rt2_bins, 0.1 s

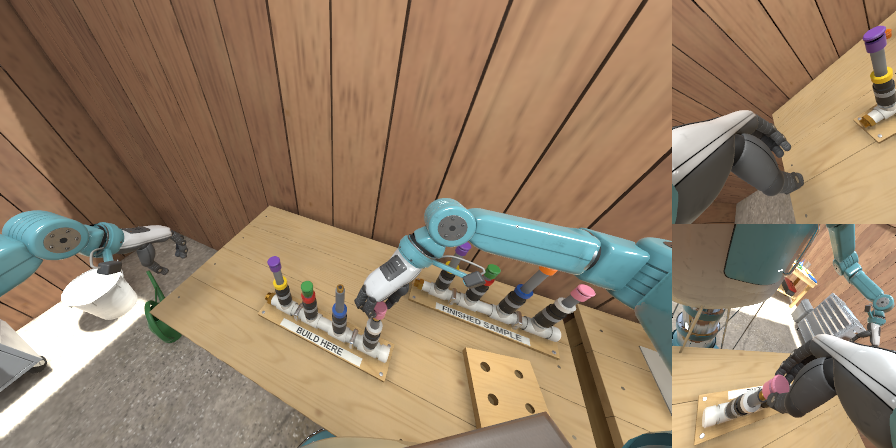R 324 -142 261, 0 0 -100, -17 98 -1, 22, tips 14 27 124, 21 64 125, 4 63 126. L 530 324 257, 1 0 -100, -89 46 -1, 36, tips 15 -21 125, 21 -72 126, 4 -73 126. Base. Camera 122 -14 701, 72 -13 -68, -17 -98 0

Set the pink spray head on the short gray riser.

0 129 128 124 132 127 128 238 128 128 128 128 128 128 128 128 128 128 128 128 128 128 128 159 128 128 128 128 128 128 128 128 128 128 128 128
